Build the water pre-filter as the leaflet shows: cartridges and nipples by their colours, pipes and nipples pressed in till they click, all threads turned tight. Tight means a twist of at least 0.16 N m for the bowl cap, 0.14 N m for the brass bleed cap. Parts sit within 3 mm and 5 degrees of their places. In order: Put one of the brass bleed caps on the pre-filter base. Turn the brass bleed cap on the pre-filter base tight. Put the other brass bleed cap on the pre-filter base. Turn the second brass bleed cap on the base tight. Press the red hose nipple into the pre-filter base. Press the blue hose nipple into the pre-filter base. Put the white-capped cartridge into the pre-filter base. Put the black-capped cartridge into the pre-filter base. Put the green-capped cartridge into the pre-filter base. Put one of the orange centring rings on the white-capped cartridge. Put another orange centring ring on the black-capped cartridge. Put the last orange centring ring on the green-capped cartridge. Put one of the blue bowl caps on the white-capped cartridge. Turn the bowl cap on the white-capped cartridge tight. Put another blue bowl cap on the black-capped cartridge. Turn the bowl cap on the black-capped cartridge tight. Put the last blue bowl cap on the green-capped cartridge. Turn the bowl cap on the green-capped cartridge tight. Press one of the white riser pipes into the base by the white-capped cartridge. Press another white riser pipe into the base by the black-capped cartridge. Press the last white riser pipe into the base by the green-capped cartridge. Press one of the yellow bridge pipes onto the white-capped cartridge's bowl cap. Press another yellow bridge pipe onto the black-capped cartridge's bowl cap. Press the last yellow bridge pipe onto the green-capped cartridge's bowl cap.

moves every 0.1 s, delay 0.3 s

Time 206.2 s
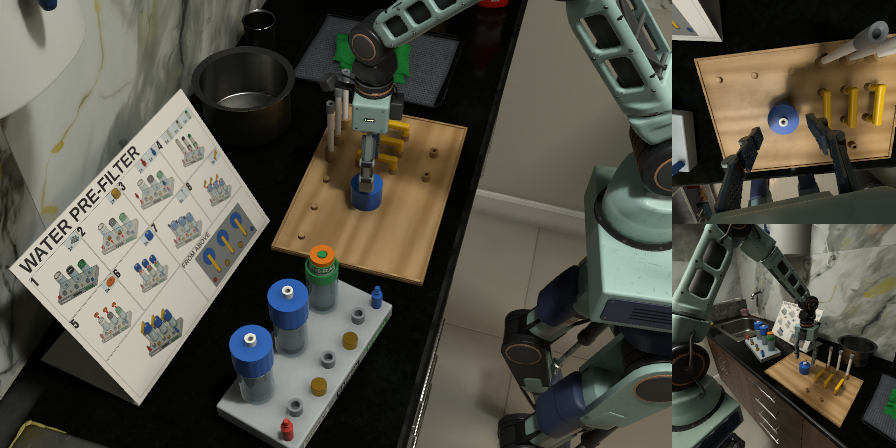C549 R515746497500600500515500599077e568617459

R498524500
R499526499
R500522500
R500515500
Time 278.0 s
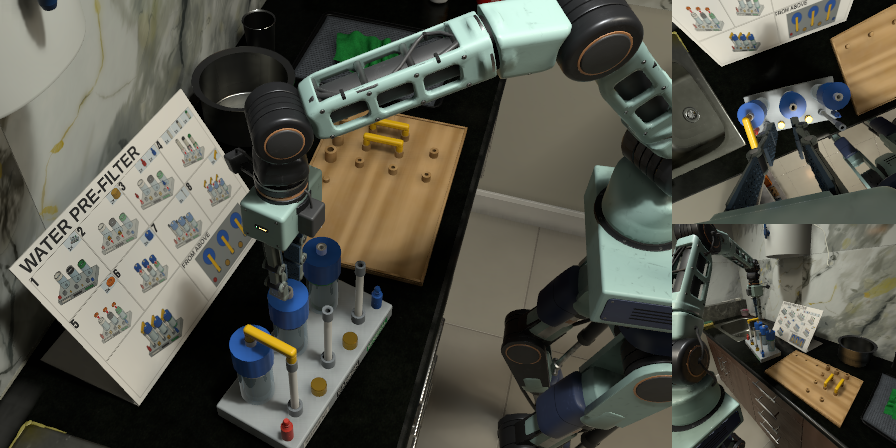C549 R485710413499600501547500588027e570618431

R519514560501496500500
R519514560501496499500
R520514560501497499500
R520514560500497500500
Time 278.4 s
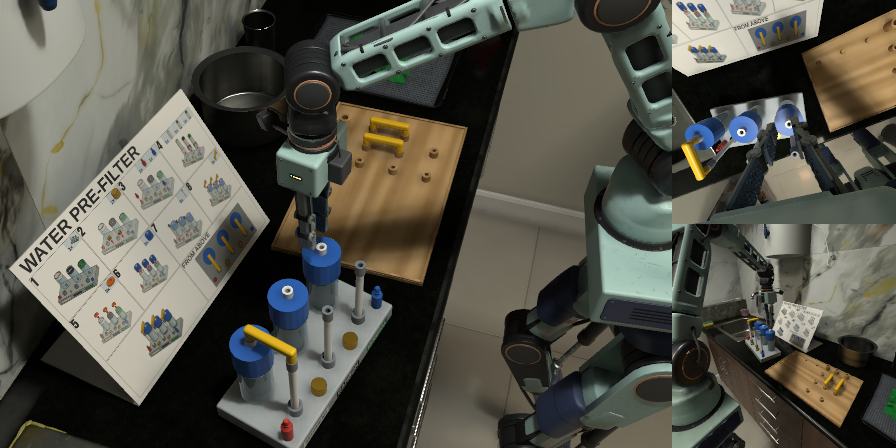C549 R493716440499600500542500591027e576612442

R519514560500497500500
R519514560501497499500
R519514559501497499500
R520514560500497500500
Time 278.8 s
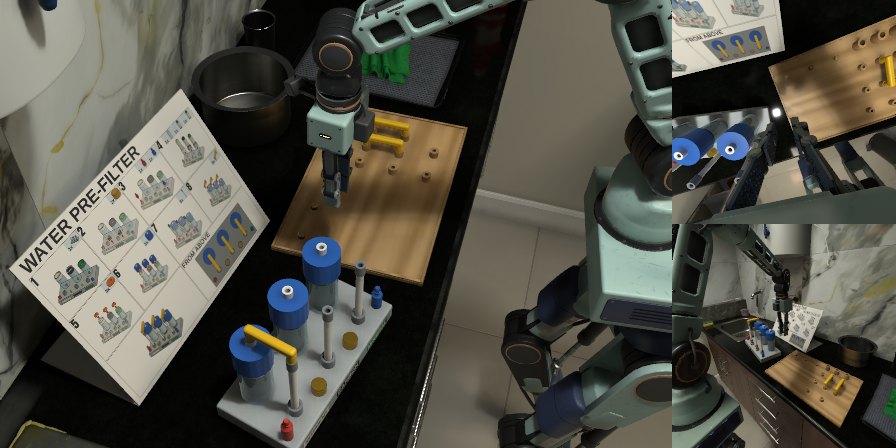C549 R502722466499600500537500593027e578610451

R520514560500497500500
R520516560501497500500e491508521
R518520558501498500500
R517525555501498500500
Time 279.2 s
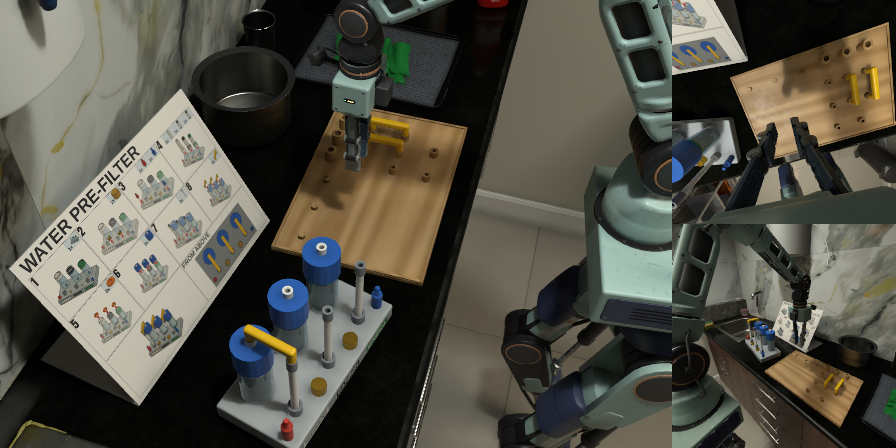C549 R510728493499600500533501594027e577612461

R516529550
R514530542
R510525530
R506516519501500500500
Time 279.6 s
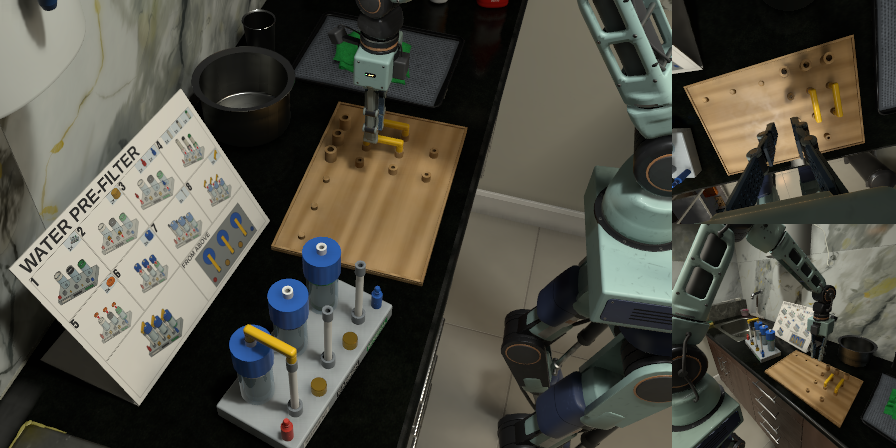C549 R518738518500600500529500596027e571618473

R503508510
R501503503
hold
hold
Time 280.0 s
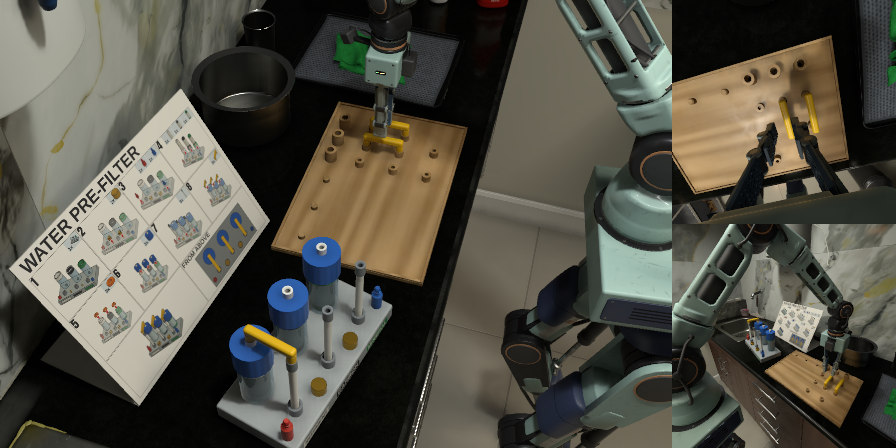C549 R522748530500600500529500596027e568622480

hold
R500504500
R500509499
R500516499
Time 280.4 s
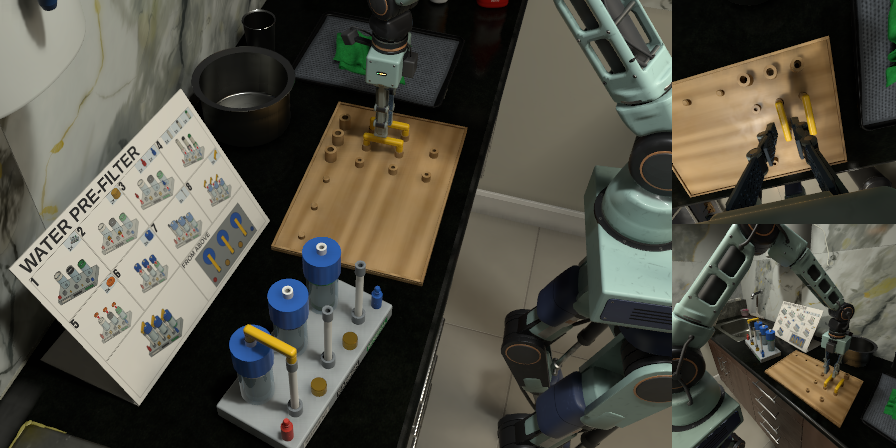C549 R522748530500600500529500596027e568622479

R500521500
R501519500
R500512500
R500505500
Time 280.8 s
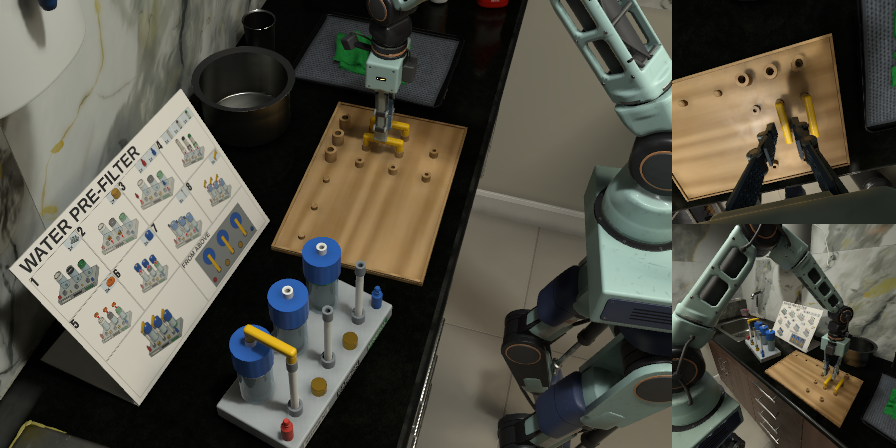C549 R522753530500600500529500596027e565625481

hold
hold
R500500500500500499474
hold
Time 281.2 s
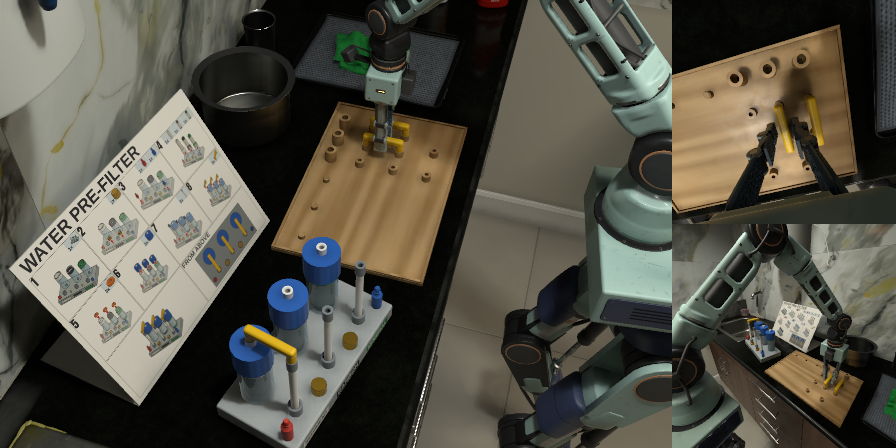C549 R522758530500600500530500596027e564627482

hold
hold
hold
hold
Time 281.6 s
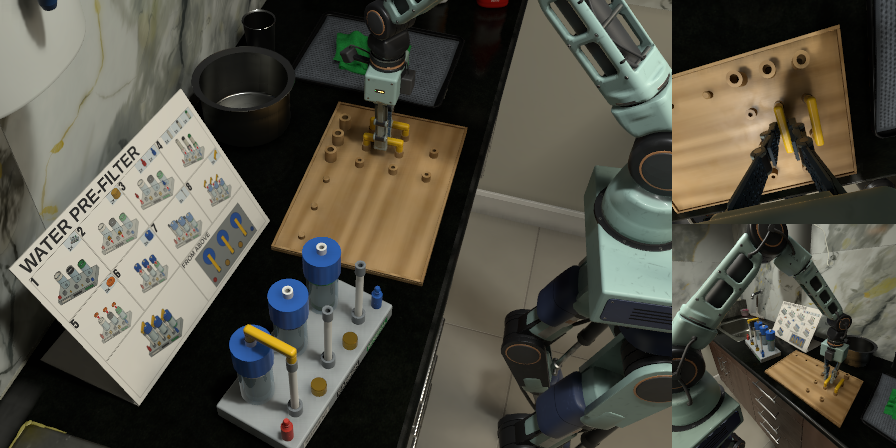C549 R522758530500600500530499596013e564627482

hold
hold
R500493500
R500484499
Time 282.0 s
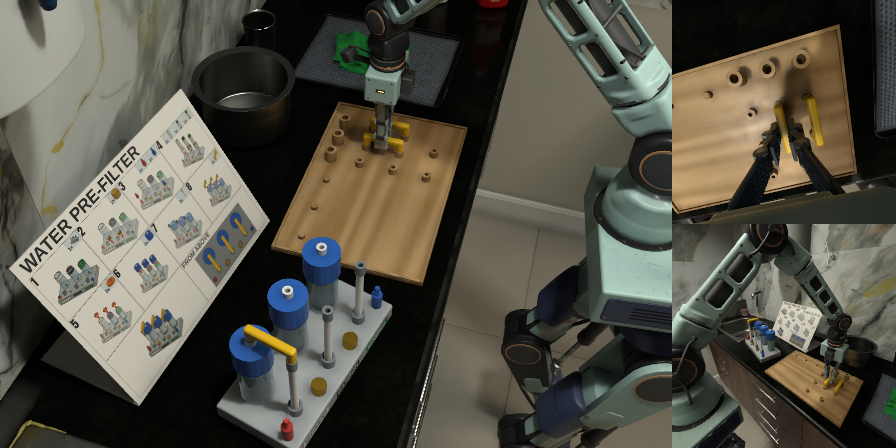C549 R522758530501600500530499596012e564627482

R499472493
R496463485500501500500
R491464468500502500500
R486470451500503500500
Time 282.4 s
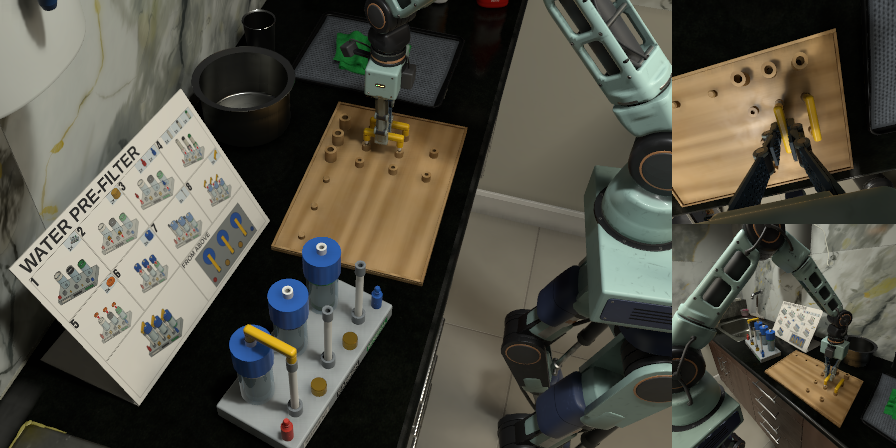C549 R522751529500600500530500596012e567623479

R483476443500504499500
R483479442499504499500
R483480440499504500500
R483479440499503500500
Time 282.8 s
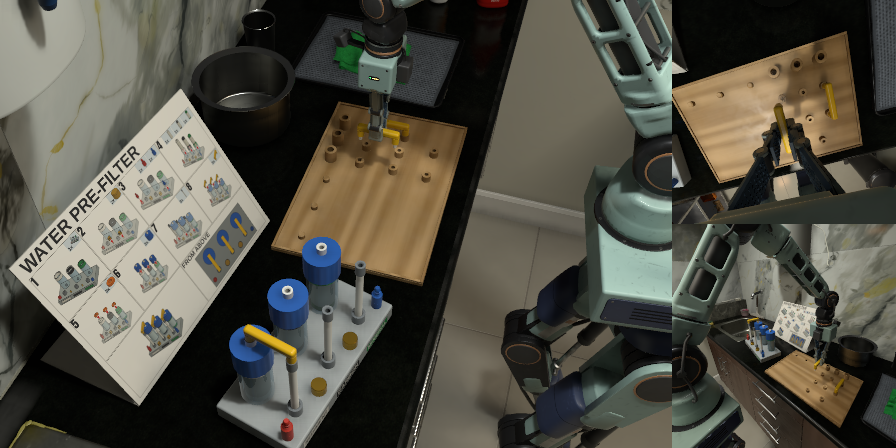C549 R517737510500600501534499594012e573615466

R483479440499503500500
R483480441499504500500
R483479441500504500500
R483479440500504499500
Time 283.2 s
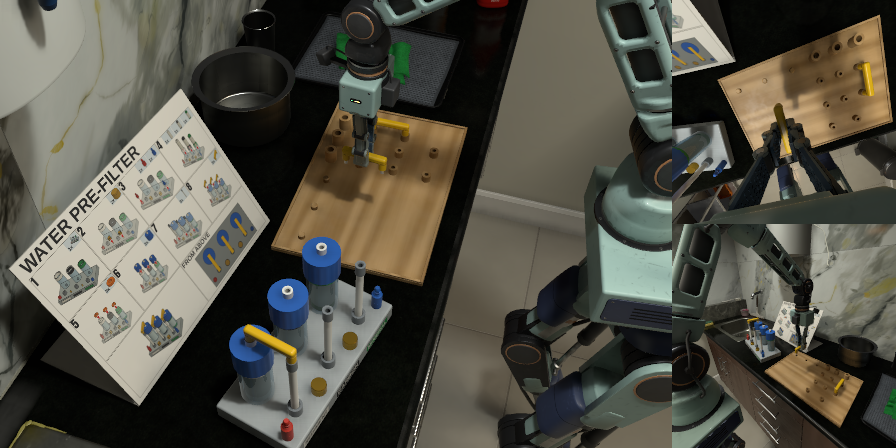C549 R510728484501600501539499592012e578611455

R483480440499504499500
R482480440499504500500
R483479441499504500500
R484480440499503500500e495505478
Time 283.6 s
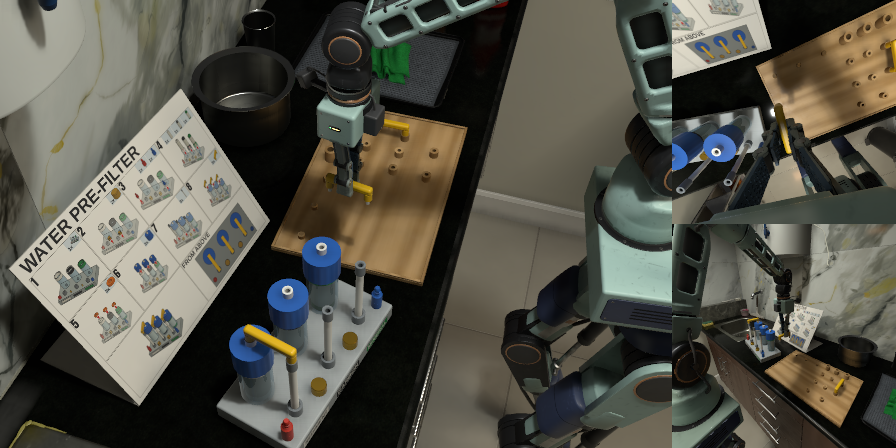C549 R502719457502600501544498590012e579610446

R483483440499503500500
R483489441500503500500
R485501448
R487511455
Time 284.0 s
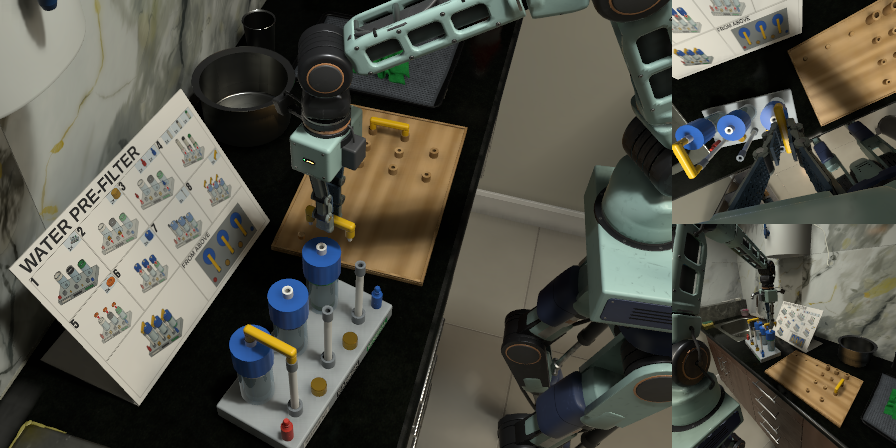C549 R495710431502600501549498587012e577612437

R491512469
R495508482
R498503493
hold
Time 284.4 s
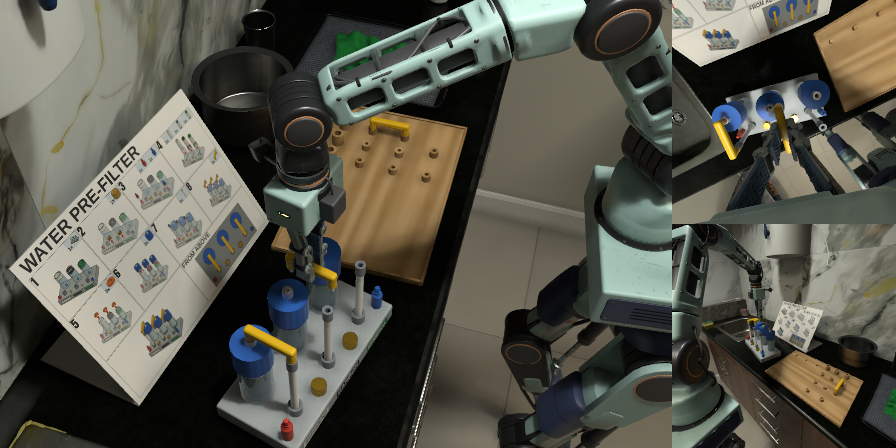C549 R490712411503600501550497586012e570618429

hold
hold
R500505500500500501500
R500510499
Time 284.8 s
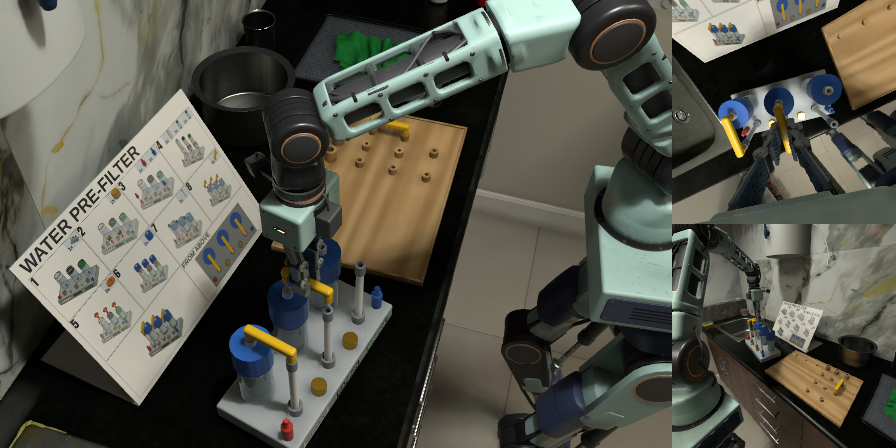C549 R489713409502600501550498586012e570619428

R500513499500500501500
R500514500
R501514501
R501513501500500499500
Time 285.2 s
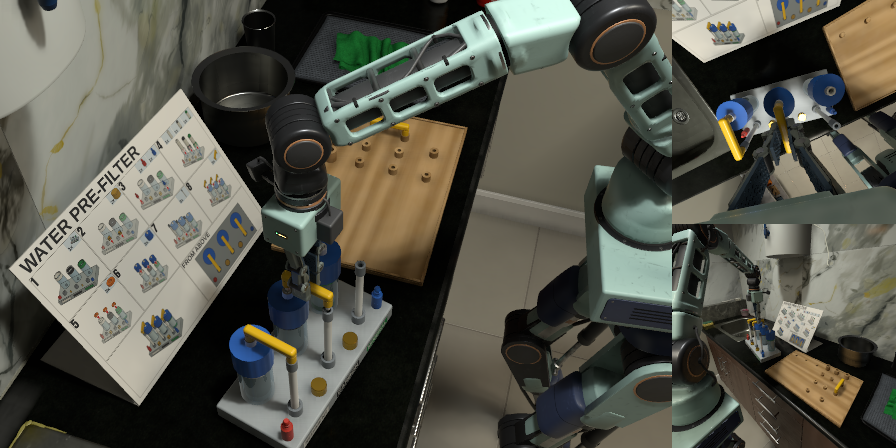C549 R489717409501600501551499586012e570619428

R501517500501500498500
R502521500
R502522501
hold
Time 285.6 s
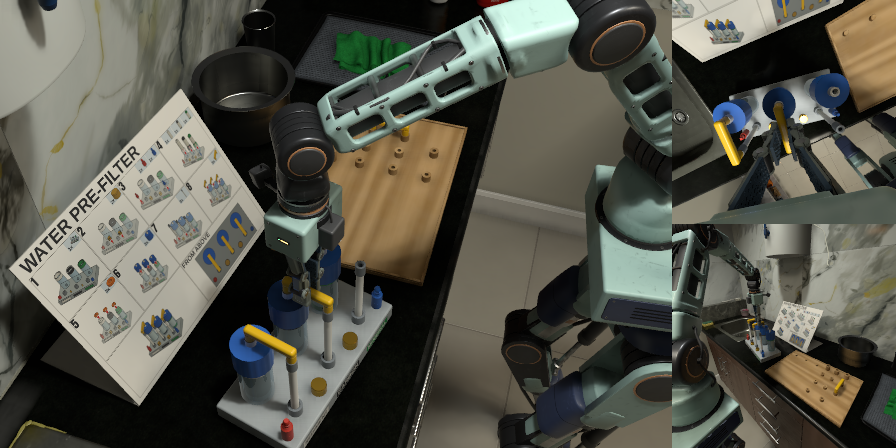C549 R489719409500600500551499586012e569620427

hold
R502516500
R501510500501500499500
R501504500501500500500
R500499500
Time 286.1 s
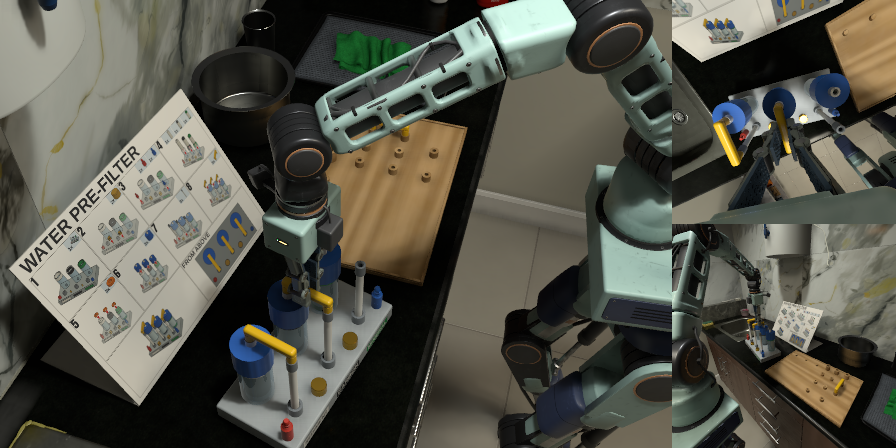C549 R489719409501600500551499586012e568620427

R500498500
R500497500500500501500
hold
hold
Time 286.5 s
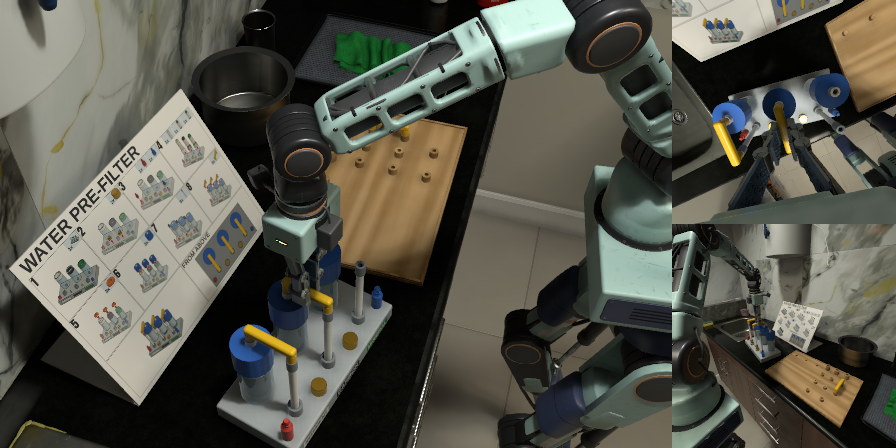C549 R489719409501600500551499586012e569620428

R501500500500500500500
hold
hold
hold
R501500500500500500514
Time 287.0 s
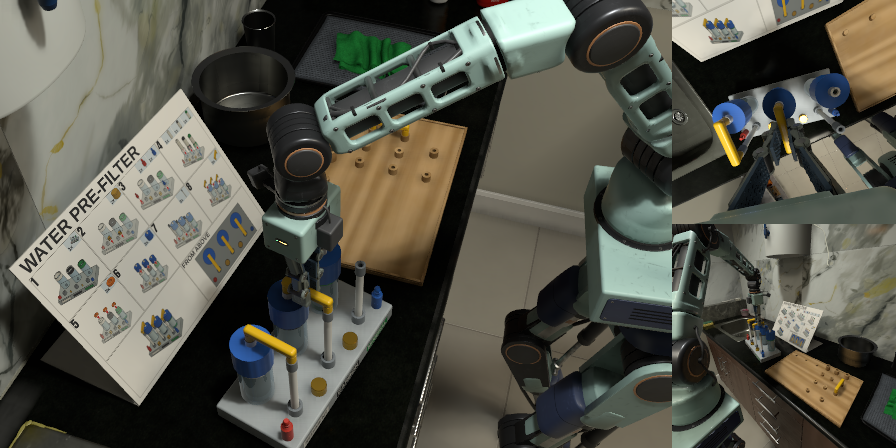C549 R489719409501600500551499586012e569620428

hold
hold
hold
R499500500
R499494500
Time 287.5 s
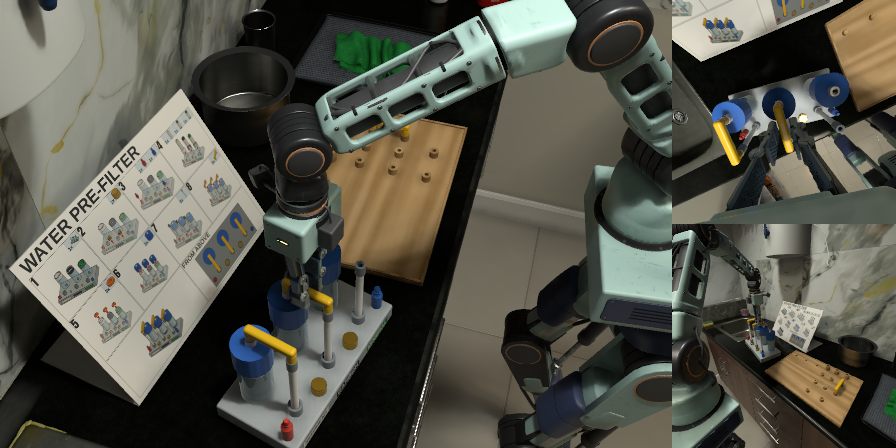C549 R489719409501600500551499586026e569619428

R500486501
R501479505
R503476511
R508486526501499500500
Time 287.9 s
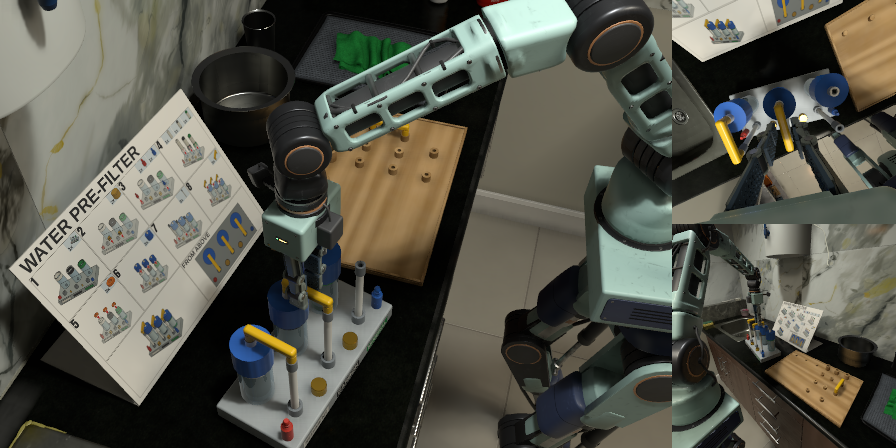C549 R489716409501600500550499586027e570619428

R512502540501498500500
R514512551500497500500
R516515559500496500500
R518516562500496500500
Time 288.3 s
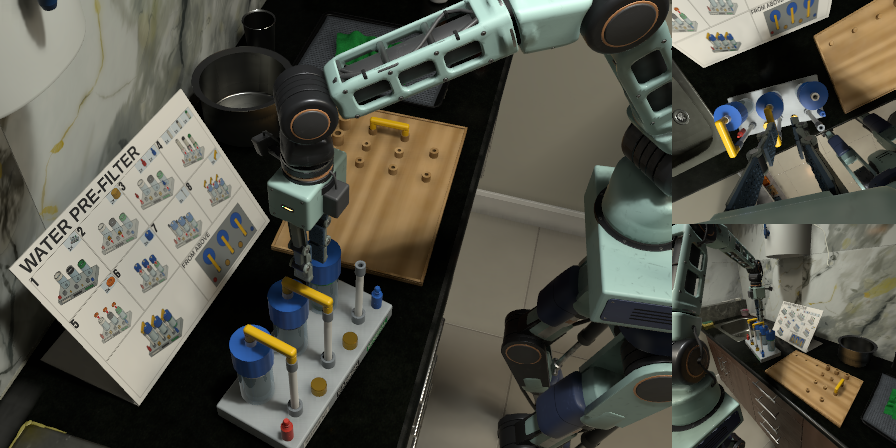C549 R492711420500600501549499587027e575614433

R518516562500497500500
R518516561500497500500
R517516560500496499500
R517516560501496499500
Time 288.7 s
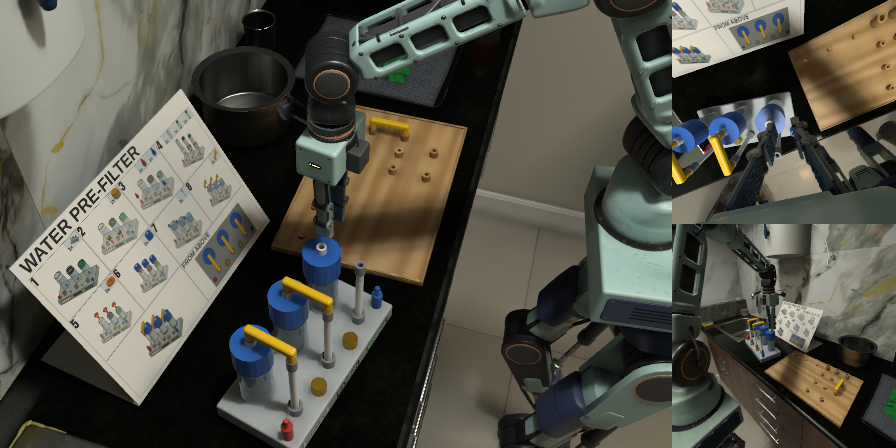C549 R500718447500600500544500590027e579610443

R517516561501497500500
R518516562501497500500
R518516561500497500500
R518516561500496500500
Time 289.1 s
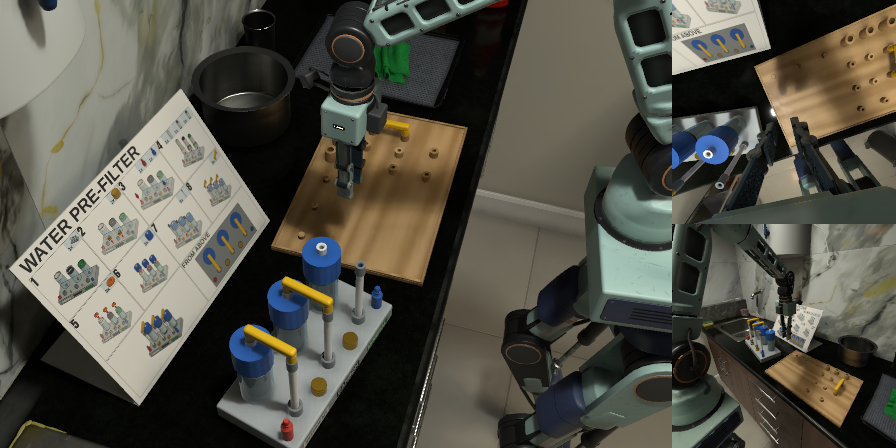C549 R507725473500600500539500592027e579610452

R518516560501496500500
R517516560501497500500
R518517561501497500500e488512525
R517519561501497500500
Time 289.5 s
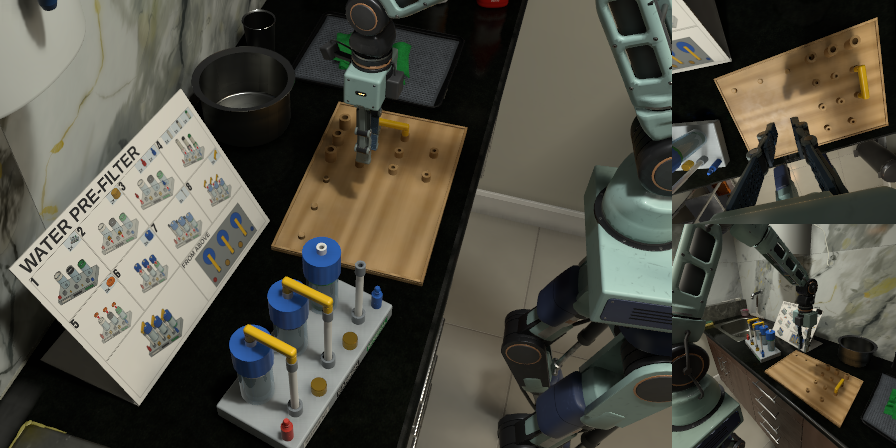C549 R515732500500600500534501594027e577612462

R517521558501497500500
R515523552
R512523543
R509518530
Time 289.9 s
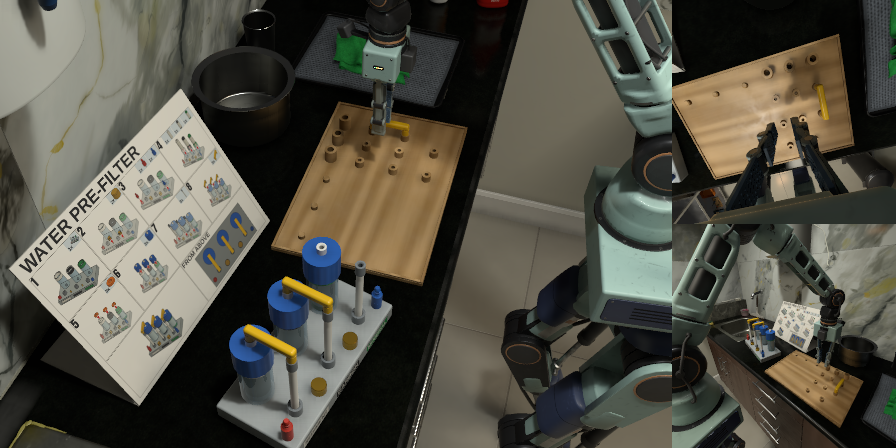C549 R522740527500600500530500595027e571618476

R505512519
R502505509
hold
R500500500
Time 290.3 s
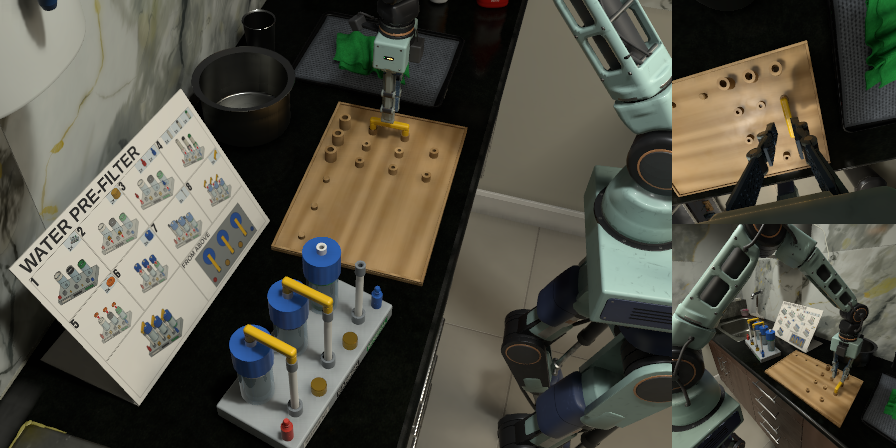C549 R526748541500600500530500596027e568625485

hold
hold
R500503499
R500508500
R500515500
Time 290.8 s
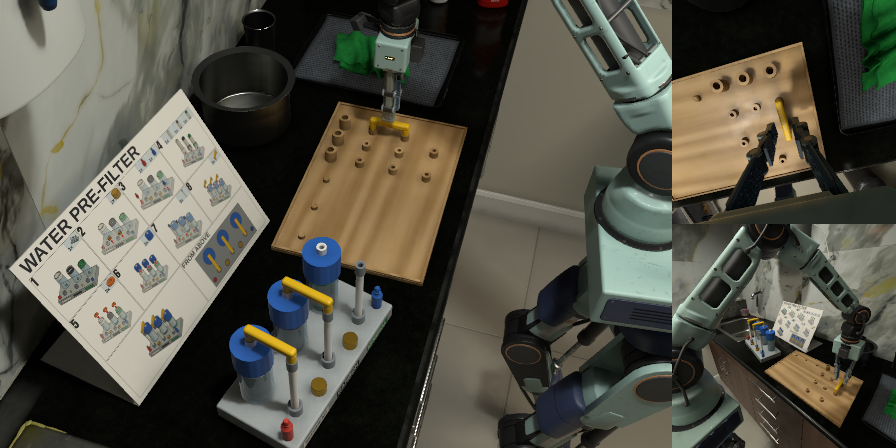C549 R526749542500600500530500596027e568625486

R500520500500500499500
R500518500
R499513500500500500500
R500506500
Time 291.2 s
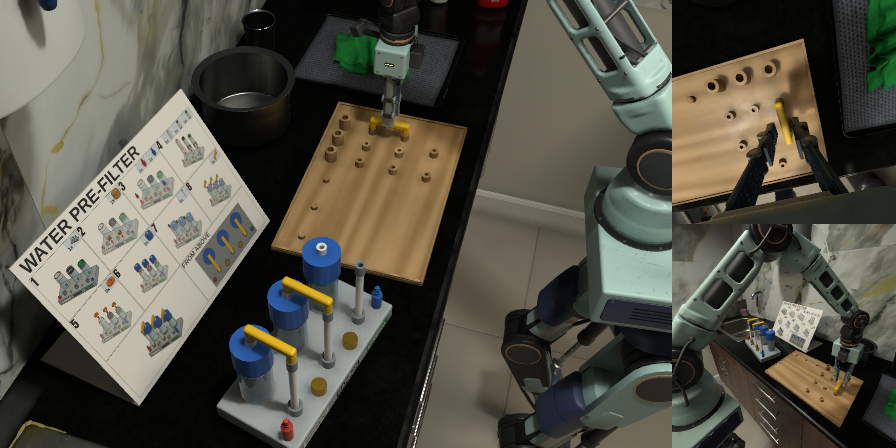C549 R527755542500600500530500595027e566628488

hold
R500500500
R500500500500500500474
hold
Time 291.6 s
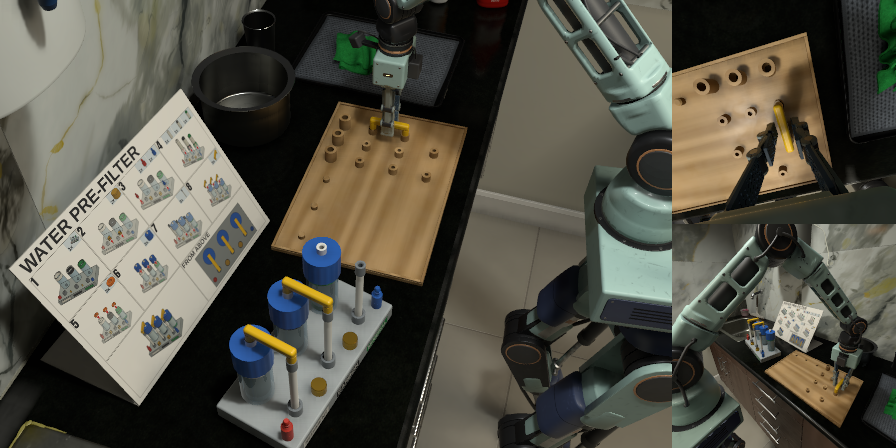C549 R527758542500600500530500595027e565630489

R500500500
hold
hold
hold
hold
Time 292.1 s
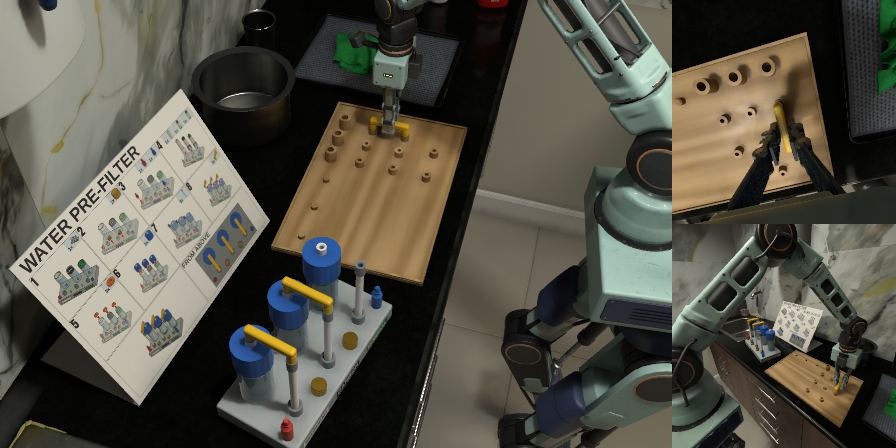C549 R527758542500600500530500595013e565630489

hold
R500493500
R499484499
R498474490500501500500
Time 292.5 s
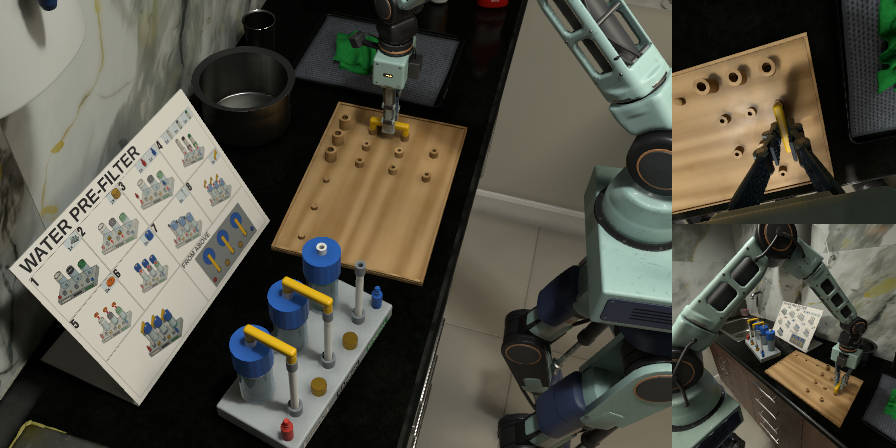C549 R526758542500600500530500595012e565630489

R495467478
R491468461500503500500
R488473447499504499500
R486475440499504499500
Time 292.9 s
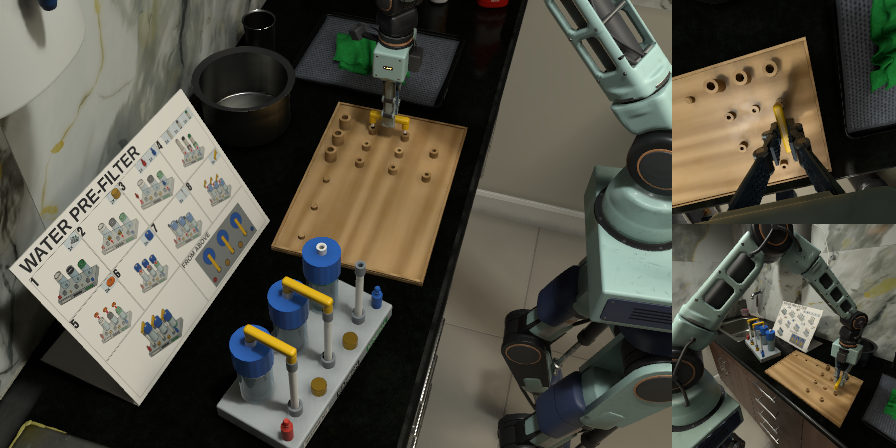C549 R526750539500600500531500595012e569623483

R486475438500504500500
R486475439499504500500
R486475440499504499500
R486475440499504499500
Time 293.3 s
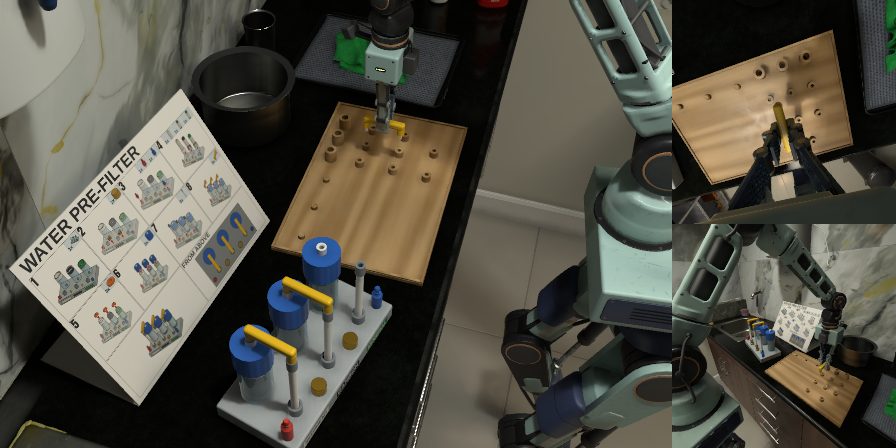C549 R520737516500600501536499593012e575614467

R486476439499504500500
R486476439499504500500
R486475439499504500500
R486475439499504499500
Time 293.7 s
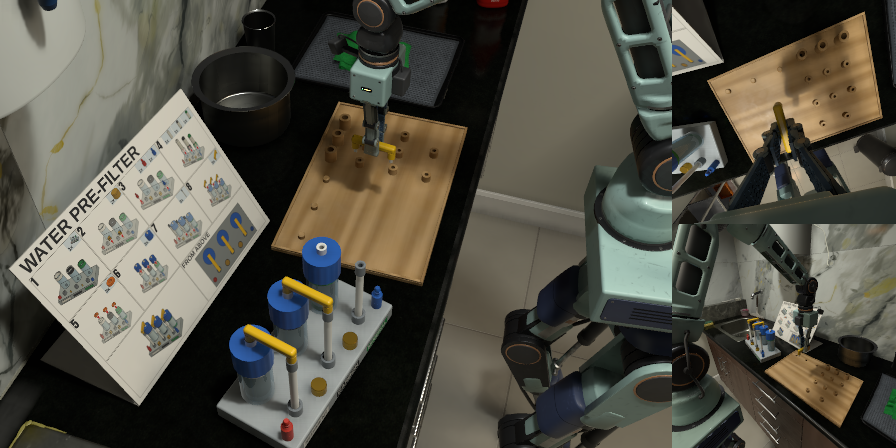C549 R515726489501600501541499591012e582608455

R486476440499504499500
R486478439499504500500
R486482440499504500500
R487495445
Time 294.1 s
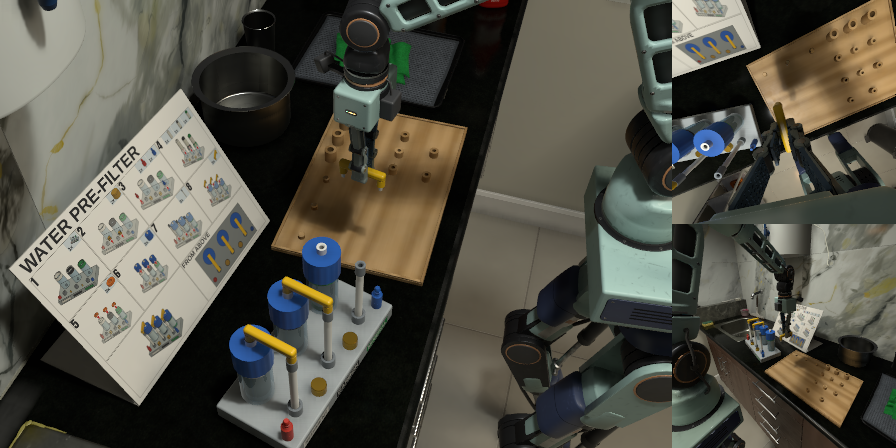C549 R509715462502600500547499588012e586607448

R489509453500501500500e489507481
R493513468
R496509481
R498504492
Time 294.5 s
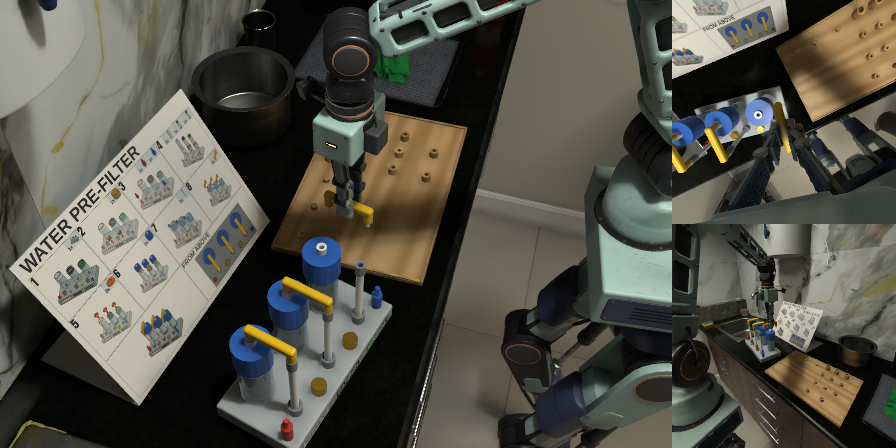C549 R503710437502600500551499586012e583609440

R499501498
hold
hold
hold
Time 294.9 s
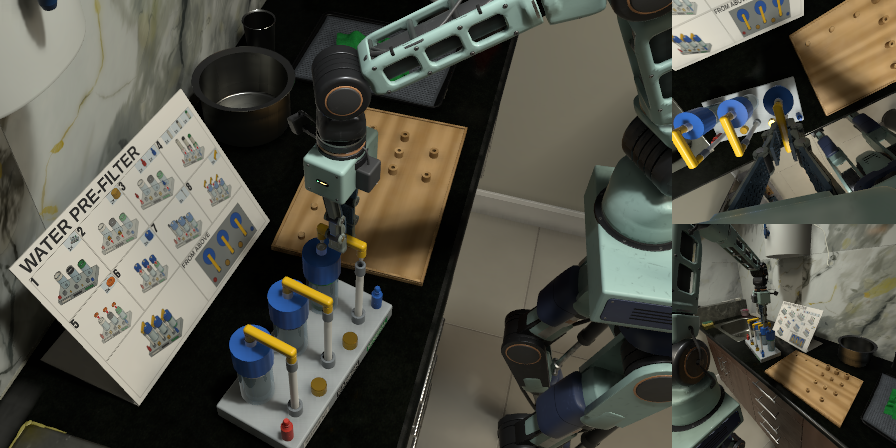C549 R502714429502600500551499586012e581610438

R500505500
R500509500500499501500
R500512501
R500513501
R501513500501501499500
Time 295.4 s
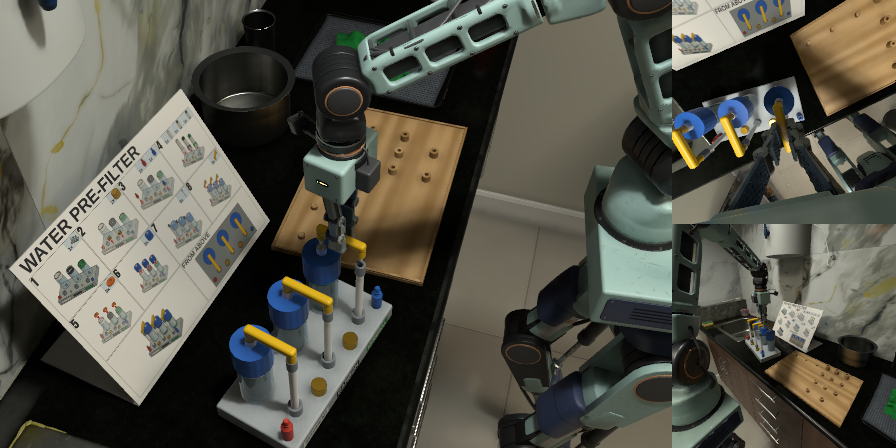C549 R502715429502600500551499586012e581610438

R501512500
R502514500500500499500
R502518500
R502519500501500498500
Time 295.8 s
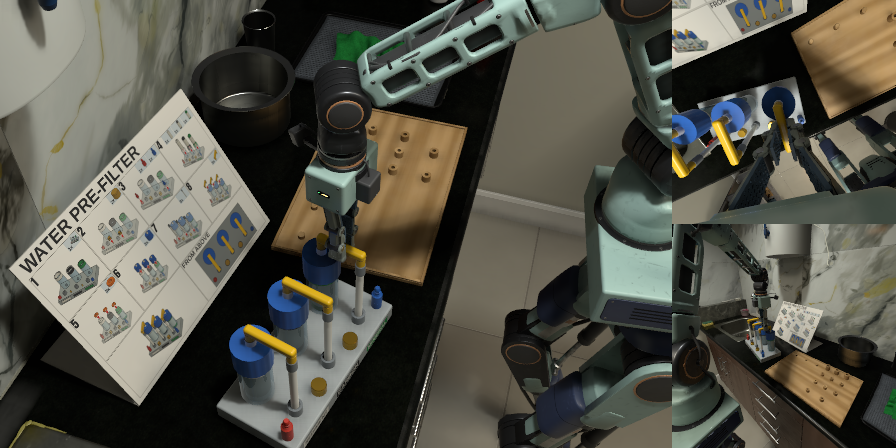C549 R502719429501600500550499586012e579611437

hold
hold
R502514500
R501509500500500499500
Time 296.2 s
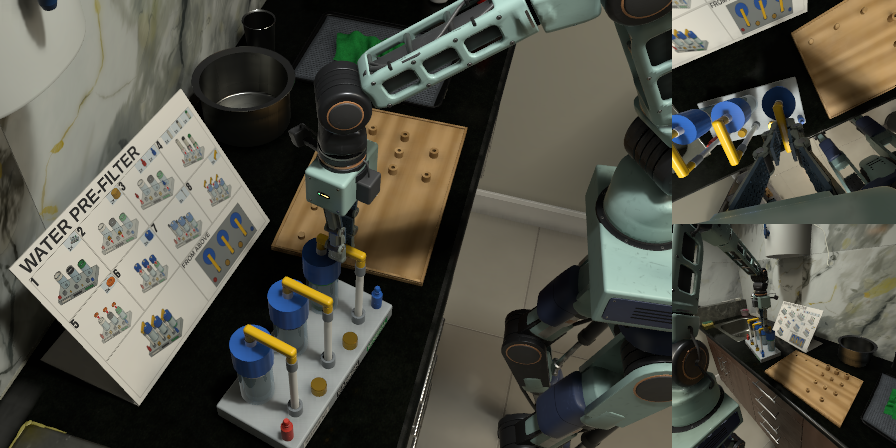C549 R502719429501600500550499586012e579611437

R501503500
R500499500500500500500
R500498500
R500497500
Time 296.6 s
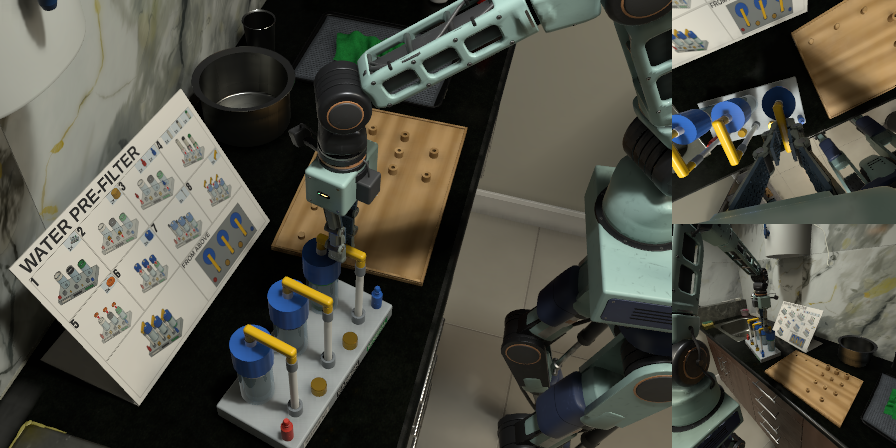C549 R502719429501600500550499586012e579611437

hold
hold
R500500500
hold
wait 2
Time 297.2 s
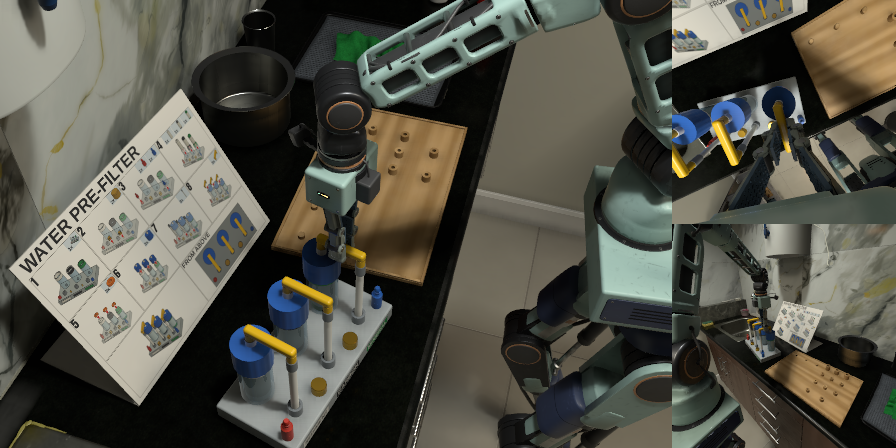C549 R502719429501600500550499586012e580611437

R500500500500500500514
hold
hold
R501500500
R501497500
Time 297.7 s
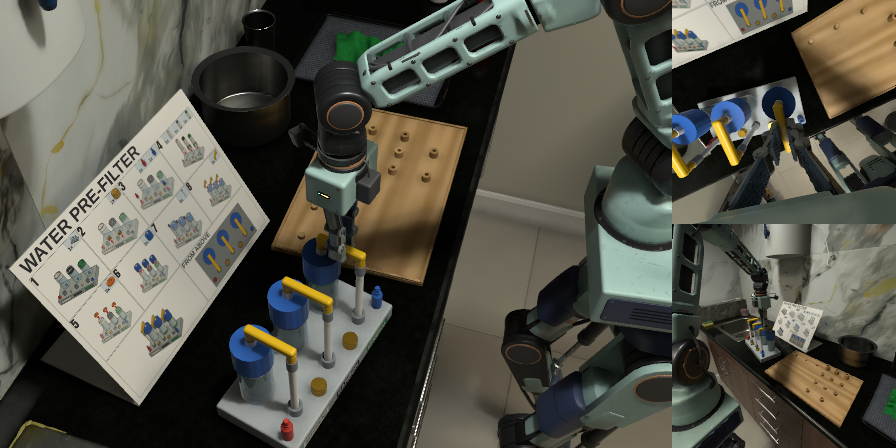C549 R502719429501600500550499586016e579611437

R500489500
R502477501500500500524
R509464502
R521455504
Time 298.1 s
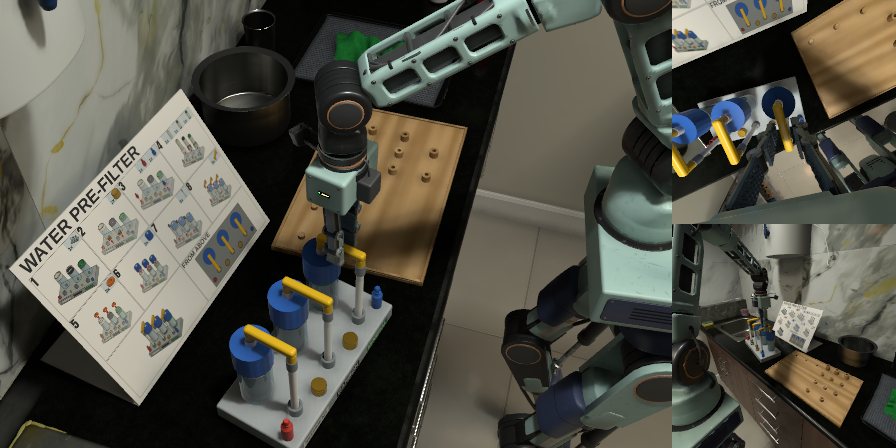C549 R502718429501600500550499586027e580610438

R535452506
R543455508
R539463507
R531476506
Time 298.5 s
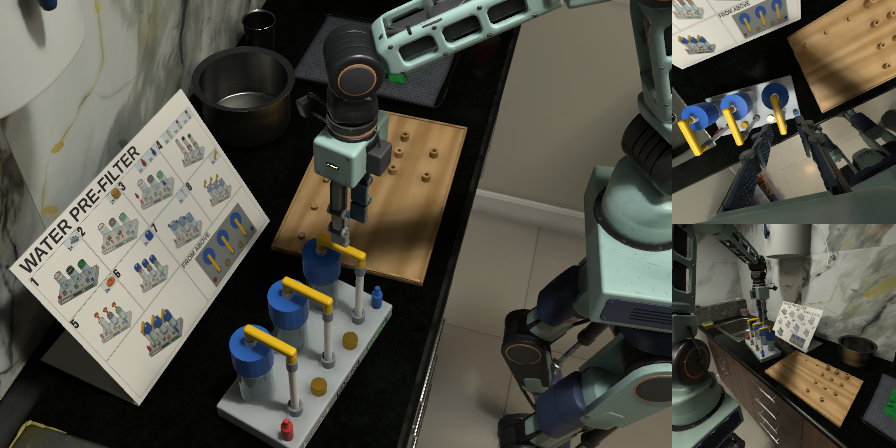C549 R508701431501600500550500586051e594604442

R522493504
R514503502
R506504500
hold
